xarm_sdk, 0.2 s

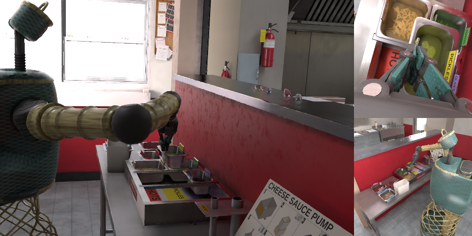R 596 -240 217, 15 45 -88, 96 -26 3, 4. Camera -185 -1732 630, 48 86 -17, 87 -48 4
arm.set_servo_cartesian([596.5, -240.0, 216.8, 178.2, -28.5, 75.7])
arm.set_gripper_position(28)

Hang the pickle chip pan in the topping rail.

arm.set_servo_cartesian([587.8, -277.3, 196.8, 178.1, -28.3, 75.8])
arm.set_gripper_position(0)
